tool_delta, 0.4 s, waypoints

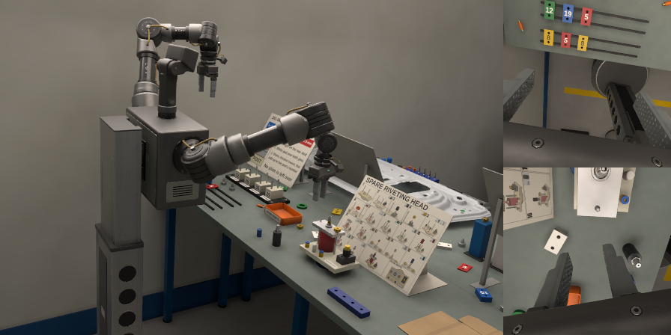R 302 749 1965, 0 100 -1, -66 -1 -75, 35. L -157 499 2482, 0 100 0, 47 0 -88, 110. Base. Camera 961, 2 32 95, 100 -7 0

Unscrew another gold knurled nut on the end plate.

R590541501500499549499 L500500500 B500500500
